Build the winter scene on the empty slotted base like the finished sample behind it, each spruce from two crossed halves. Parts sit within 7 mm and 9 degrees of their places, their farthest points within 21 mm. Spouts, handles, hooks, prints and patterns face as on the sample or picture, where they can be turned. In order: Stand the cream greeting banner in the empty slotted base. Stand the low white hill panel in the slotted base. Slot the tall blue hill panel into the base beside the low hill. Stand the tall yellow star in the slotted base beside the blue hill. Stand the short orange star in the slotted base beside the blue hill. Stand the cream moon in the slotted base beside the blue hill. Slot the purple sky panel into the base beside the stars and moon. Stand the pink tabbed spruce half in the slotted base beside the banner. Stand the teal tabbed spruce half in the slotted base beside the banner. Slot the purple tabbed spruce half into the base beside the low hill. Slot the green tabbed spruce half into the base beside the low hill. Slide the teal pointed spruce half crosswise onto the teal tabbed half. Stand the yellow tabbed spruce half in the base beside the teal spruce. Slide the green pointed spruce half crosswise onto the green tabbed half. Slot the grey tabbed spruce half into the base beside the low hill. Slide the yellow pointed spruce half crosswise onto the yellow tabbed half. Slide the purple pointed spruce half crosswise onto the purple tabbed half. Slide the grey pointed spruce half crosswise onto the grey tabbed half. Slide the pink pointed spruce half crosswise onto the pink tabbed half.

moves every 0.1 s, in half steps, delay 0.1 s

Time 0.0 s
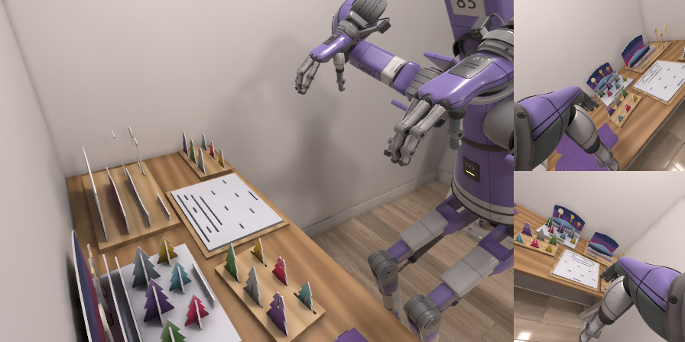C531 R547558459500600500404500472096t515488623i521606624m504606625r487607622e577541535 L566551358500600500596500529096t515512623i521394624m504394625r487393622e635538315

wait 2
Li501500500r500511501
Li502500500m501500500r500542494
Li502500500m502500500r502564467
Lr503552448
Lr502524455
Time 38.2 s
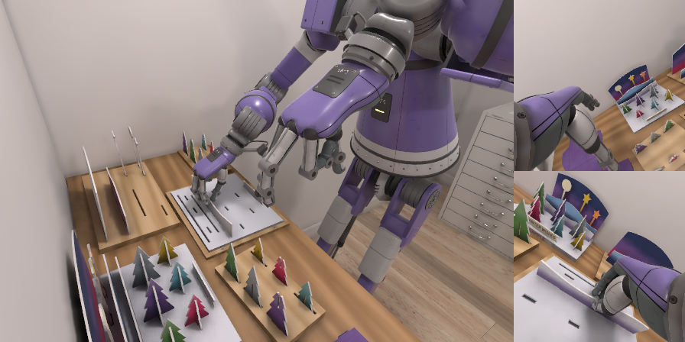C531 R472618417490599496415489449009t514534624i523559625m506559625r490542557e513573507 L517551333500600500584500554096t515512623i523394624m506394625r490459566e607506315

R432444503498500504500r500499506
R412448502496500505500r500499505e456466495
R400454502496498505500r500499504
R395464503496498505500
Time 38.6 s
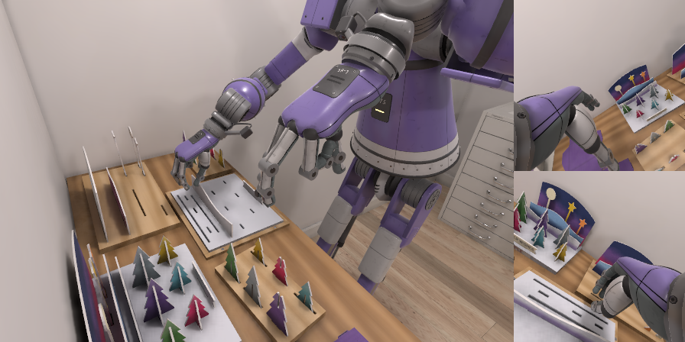C531 R457607418487599493415485449013t515533624i523561625m507561625r490541564e505566506 L517551333500600500584500554096t515512623i523394624m506394625r490459566e607506315

R389470505495500506500
R391480503495500506500r500500501
R391484503495500506500
R398492503495500506500
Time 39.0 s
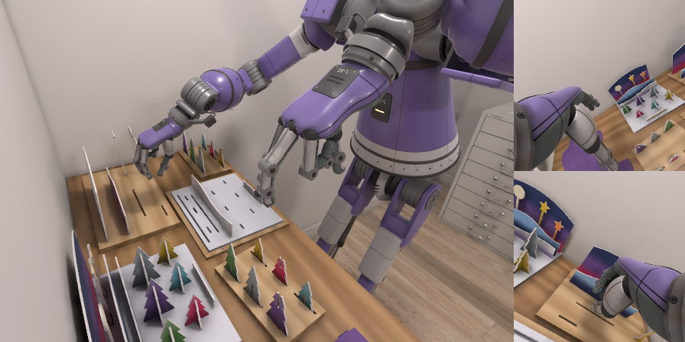C531 R433601418483598490416481449013t515533624i523561625m507561625r490540566e498562501 L517551333500600500584500554096t515512623i523394624m506394625r490459566e607506315

R408498503496500505500
R427508502498500504500
R444512502498500504500
R468520501
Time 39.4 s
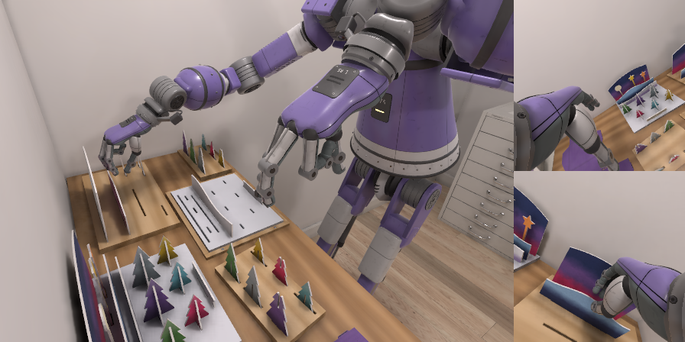C531 R417601419481597488417478449013t515533624i523561625m507561625r490540566e494560495 L517551333500600500584500554096t515512623i523394624m506394625r490459566e607506315

R486518501500500503500
R497514500
hold
hold
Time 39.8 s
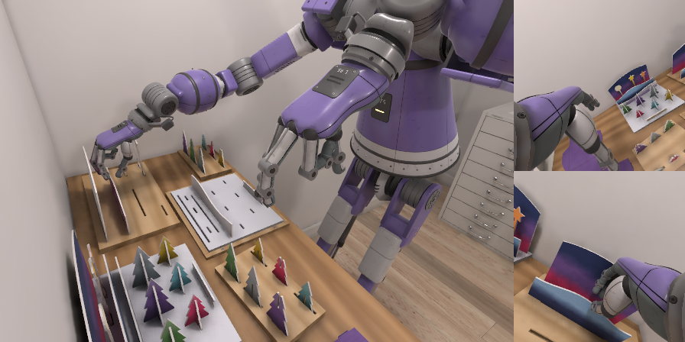C531 R412604419480597487417476449013t515533624i523561625m507561625r490540566e493560492 L517551333500600500584500554096t515512623i523394624m506394625r490459566e607506315

hold
R502516499
R502532499
R503536500
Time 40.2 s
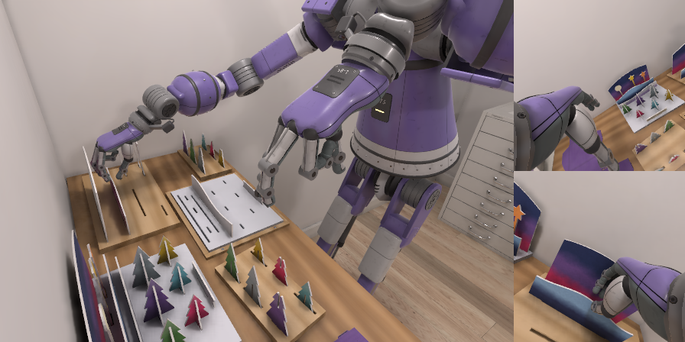C531 R413608419480597487417476449013t515533624i523561625m507561625r490540566e494561491 L517551333500600500584500554096t515512623i523394624m506394625r490459566e607506315

R500524500
R500514500
hold
hold
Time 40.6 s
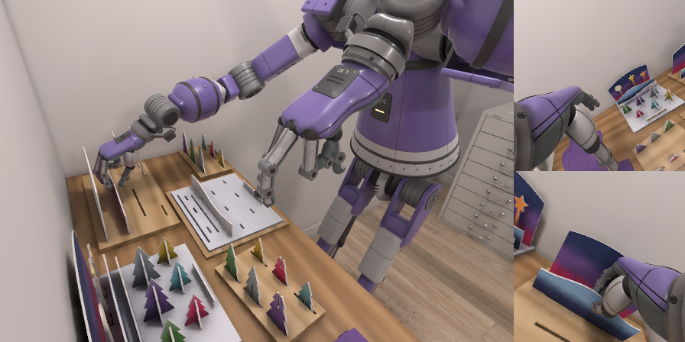C531 R413611419480597487417476449013t515533624i523561625m507561625r490540566e495562490 L517551333500600500584500554096t515512623i523394624m506394625r490459566e607506315

hold
R497502500t500504500i500496500m500495500
R496504498
Rt500504500i500495500m500495500
Rt500504500i500495500m500495500
Rt500504500i500495500m500495500
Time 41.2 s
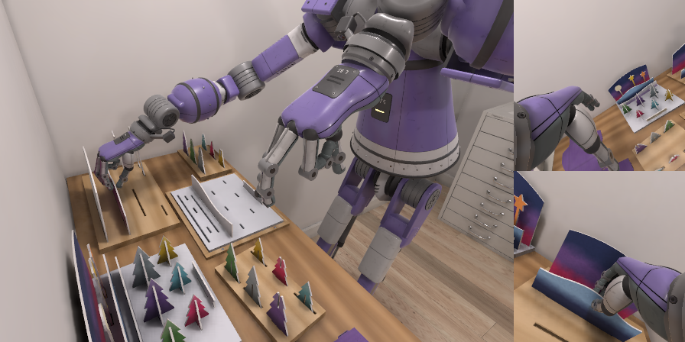C531 R412612418480597487417476449005t515536624i523557625m507556625r490540566e495562490 L517551333500600500584500554096t515512623i523394624m506394625r490459566e607506315

R498498501t500504500i500495500
R500492500t501503499i500499500m499498499
R500482500t501509496i499497498m499496497r500500498
R500464500t502514494i498495497m499494496r500500497
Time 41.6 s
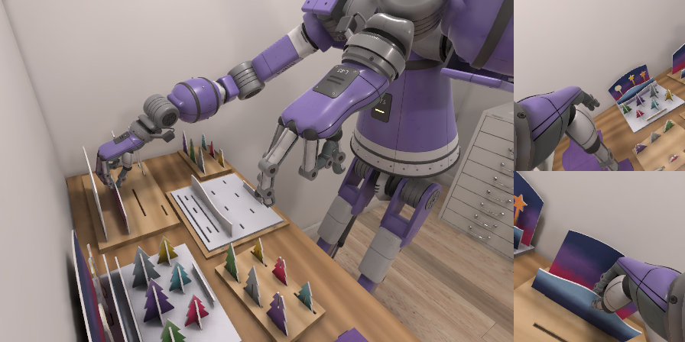C531 R412611418480597487417476449000t515538625i524553626m506553626r490540566e494562490 L517551333500600500584500554096t515512623i523394624m506394625r490459566e607506315

R499450498
R499442498i499494498m500494497r500500497e486476515
R502438499r500500497
R513446501t501512496
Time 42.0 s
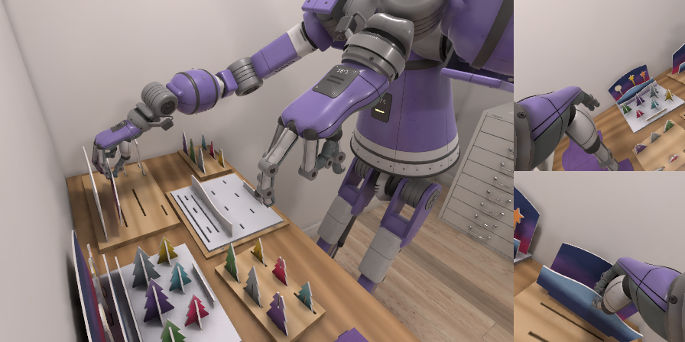C531 R412600418479597487417476450000t515540624i523553625m506553625r490540562e492558493 L517551333500600500584500554096t515512623i523394624m506394625r490459566e607506315

R526456498502498499500r500500497
R546470498502498496500
R564480495502500496500
R584490493502500493500r500501497
